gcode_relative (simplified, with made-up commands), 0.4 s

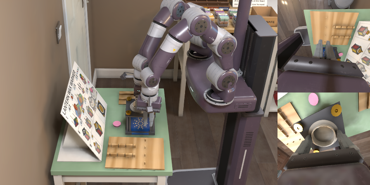R 387 64 132, 0 -1 -100, -30 -95 1, 85. L 375 266 184, 0 -1 -100, 96 -28 0, 13. Base. Camera 552 1551 1213, -9 -82 -56, -100 9 1

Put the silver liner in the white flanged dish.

T1 G91 G1 X-1.4 Y-5.7 Z17.1 A-0.1 B0.1 C-0.5 S84.7
